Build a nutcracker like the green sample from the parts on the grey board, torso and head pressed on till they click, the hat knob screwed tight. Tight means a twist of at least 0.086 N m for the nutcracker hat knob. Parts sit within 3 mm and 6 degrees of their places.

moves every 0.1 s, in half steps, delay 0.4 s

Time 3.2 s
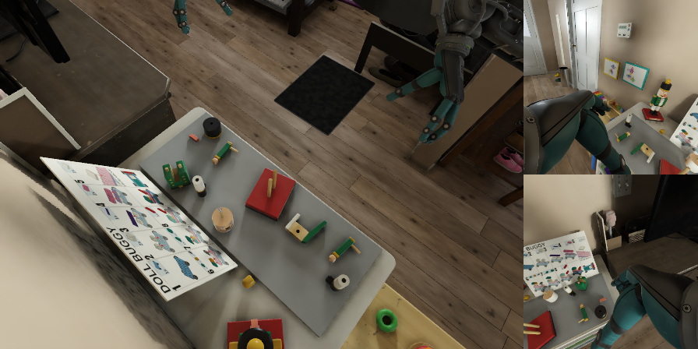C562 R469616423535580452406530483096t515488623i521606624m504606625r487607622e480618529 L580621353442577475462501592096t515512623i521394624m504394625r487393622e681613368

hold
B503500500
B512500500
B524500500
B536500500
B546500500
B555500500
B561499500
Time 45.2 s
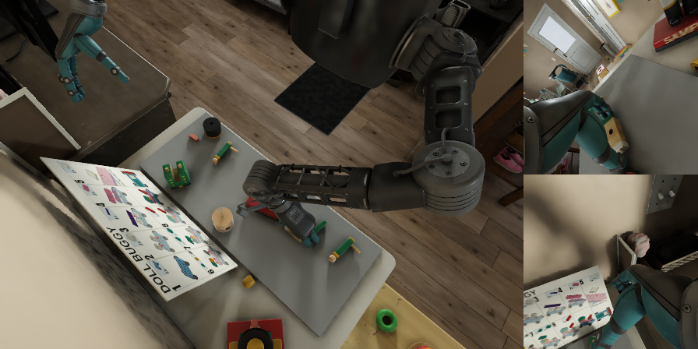C562 R418616367535580452406530482096t515488623i521606624m504606625r487607622e429618472 L530696315517598514426503567074t514499624i524411625m507409626r490460566e580607310

Lt501484500i499507500m500505499r500499498
Lt502474498i499512499m499510498r500500497
L500500500500500500500t502470498i499513499m499512498r500500497
Lt503470497i499515499m499513498r500500497
Lm500514498r500500497
Lt502471497r500500497
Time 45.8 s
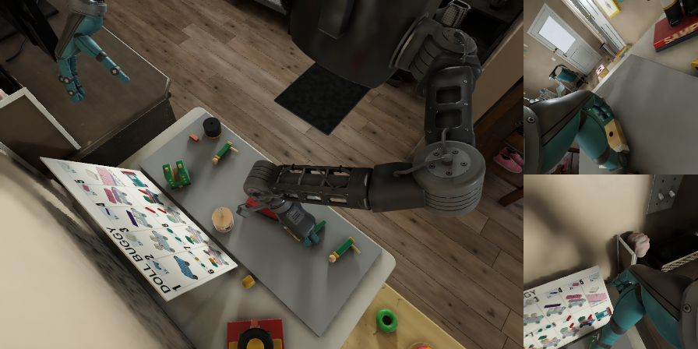C562 R418616367535580452406530482096t515488623i521606624m504606625r487607622e429618472 L530696315517598514426503567067t514497624i524416625m507414625r490460565e580607310

Lr500499497
hold
Ri501500500r500492501 Lr500499498
Ri502500500m501500500r500462496
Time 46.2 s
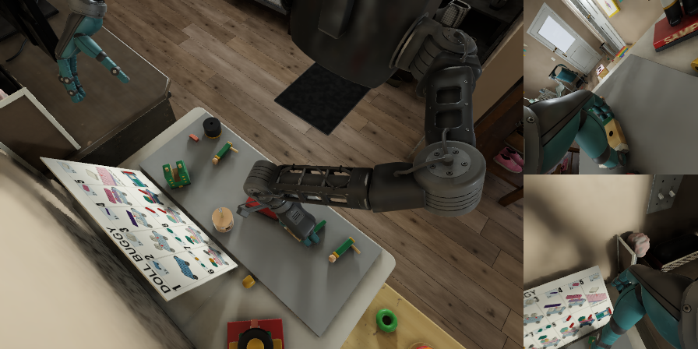C562 R418616367535580452406530482096t515488623i521606624m504606625r487607622e429618472 L530696315517598514426503567065t515495624i524416625m506414625r490460561e580607310

Rm502500500r502438471 Lr500499498
Ri502500500m502500500r502448450
Rr503475455
Rr501496474
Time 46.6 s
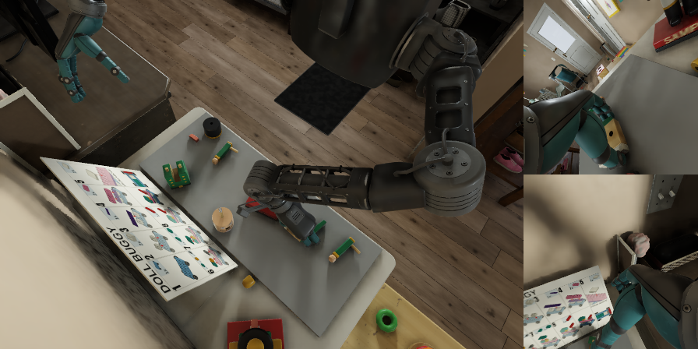C562 R418616367535580452406530482096t515488623i521606624m504606625r487605622e429618472 L530696315517598514426503567065t514495624i524416625m507414625r490459558e580607310

Rr500500491
Rr500500496
R504504499501500504500t500511501i500487501m500488500 L500500500500502500500
R510510498505498511500t500512501r500500499 L500496500503506500500
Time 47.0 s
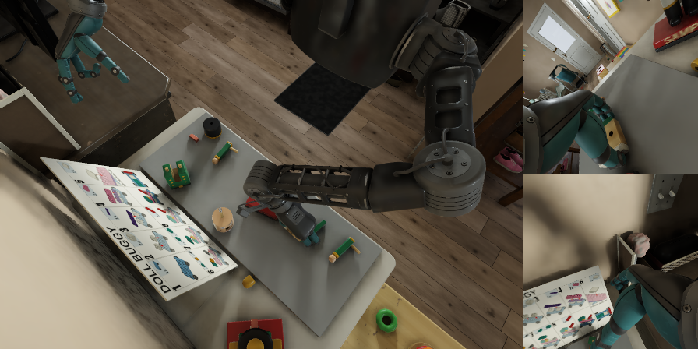C562 R418616367535580452406530482096t515488623i524605624m506606625r490540576e429618472 L530696315517598514426503567065t514495624i524416625m507414625r490458556e580607310

R517518496507498517500t500507501i500494500m500489500 L503490500507512500500
R520524493509500523500t500504500i500498500 L502486499510516500500
R524532493511502529500t500509501i500496500m500496500r500500499 L500484500512520499500
R529538489511504534500t500503500i500498500m500499500r500501500 L500480500513522501500
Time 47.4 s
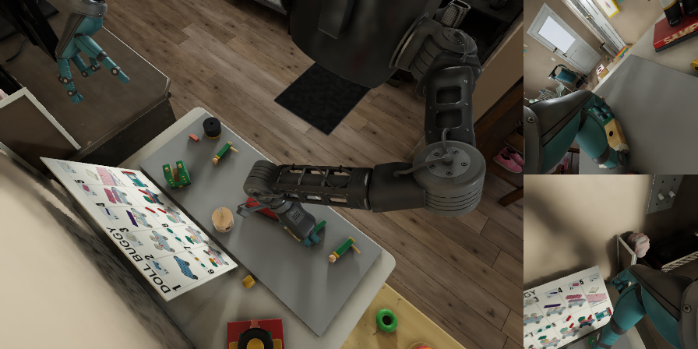C562 R418616367534581452406529482096t515491624i524601625m506603625r490540567e429618472 L530696315517598514427503568065t514495624i524416625m507414625r490458556e580607310

R535548488512504535500t500508500i499495500m500495499r500500499 L500474500517526503500
R543562485512502535500t500497499i500502500m500501500r500500501 L502472499519530503500
R548576481512500531500i500502500 L503472500519532503500
R551588482509494520500 L503472500519530503500e532480497
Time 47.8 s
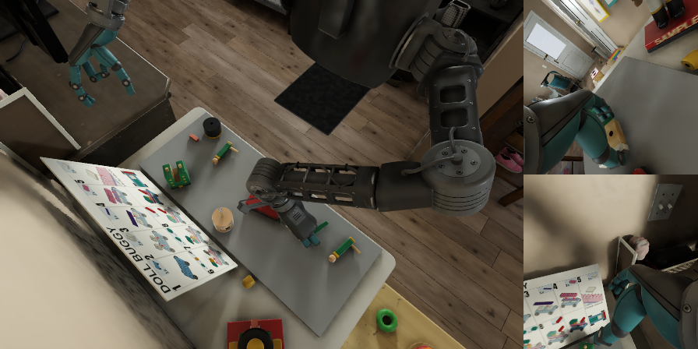C562 R422622366520588458402515484076t515501625i524592626m506592625r490540566e429619471 L530694315519596518435498576065t514495624i524416625m507414625r490458556e583606309

R550596480507490510500 L501472502521530505500e535480498
R547598480505488504500 L501470502522530507500
R541594481507488500500e507528485 L504470502522530507500
R535584483508490501500 L503470500522530507500
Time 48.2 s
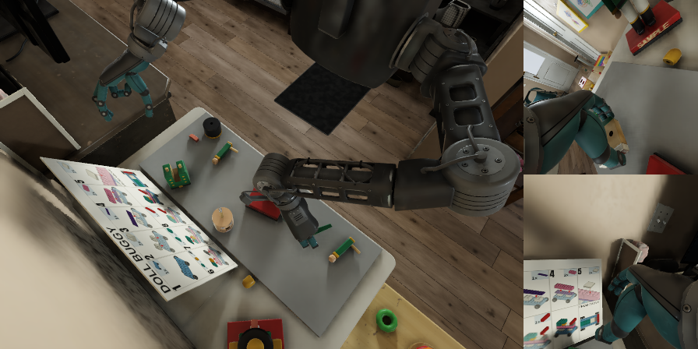C562 R430635363496594466402491485073t515503624i524592626m506591625r490540566e429622465 L530688316521594527452486587065t514495624i524416625m507414625r490458556e589602308

R524570486509492506500 L501472502522530507500
R518560487509494509500 L502472503521528510500
R511548492509496509500 L504472502522528511500
R508538494507496510500 L504470502522528511500
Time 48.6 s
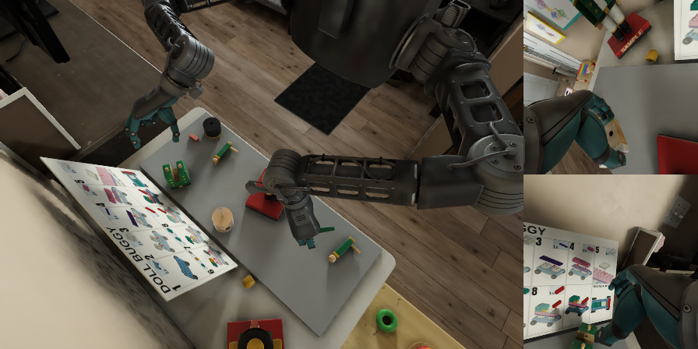C562 R440655359495595470404487477076t515501624i524592625m506592625r490540567e431629462 L531682316524590536473470592065t514495624i524416625m507414625r490458556e597599308

R504526495505498507500 L502470503522528511500
R500512497502500503500 L502472503522526511500
R500502500 L504474502524526513500
L504472502524526513500e529500504
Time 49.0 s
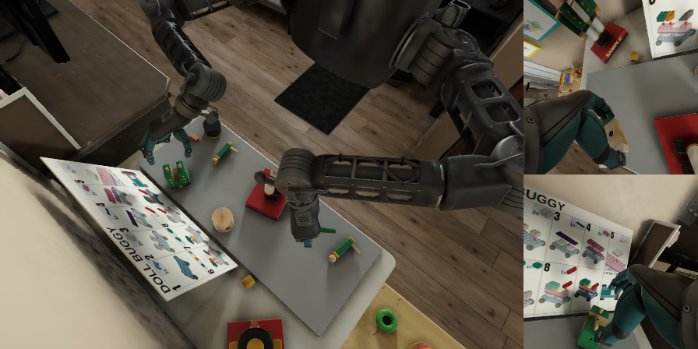C562 R444668357491597476406484471076t515501624i524592625m506592625r490540567e433634458 L531675317527585545496455589065t514495624i524416625m507414625r490458556e605599308

L504472502524526513500e527502503
L502472503525524514500e527504503
L502474503525524514500
L504474502523524516500
